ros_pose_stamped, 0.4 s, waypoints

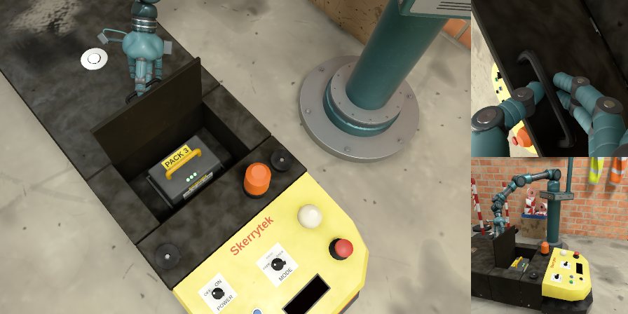R 735 299 514, 8 67 -73, 14 -74 -66, 8, tips 0 -14 144, 35 102 129, 12 12 147, -12 12 147, -35 102 129. Camera 482 829 1350, 0 -40 -92, -100 -6 3
pose: {position: {x: 0.7350, y: 0.2992, z: 0.5140}, orientation: {x: -0.930, y: -0.051, z: -0.061, w: 0.359}}
gripper: {position: 0.0078}
thumb: {thumb_x: 0.0000, thumb_y: -0.0143, thumb_z: 0.1442}
index: {index_x: 0.0345, index_y: 0.1025, index_z: 0.1290}
middle: {middle_x: 0.0115, middle_y: 0.0117, middle_z: 0.1467}
ring: {ring_x: -0.0115, ring_y: 0.0117, ring_z: 0.1467}
little: {little_x: -0.0345, little_y: 0.1025, little_z: 0.1290}

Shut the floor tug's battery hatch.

pose: {position: {x: 0.7290, y: 0.3083, z: 0.5150}, orientation: {x: -0.933, y: -0.055, z: -0.066, w: 0.350}}
gripper: {position: 0.0000}
thumb: {thumb_x: 0.0000, thumb_y: -0.0077, thumb_z: 0.1446}
index: {index_x: 0.0345, index_y: 0.1023, index_z: 0.1294}
middle: {middle_x: 0.0115, middle_y: 0.0063, middle_z: 0.1469}
ring: {ring_x: -0.0115, ring_y: 0.0053, ring_z: 0.1467}
little: {little_x: -0.0345, little_y: 0.1023, little_z: 0.1294}
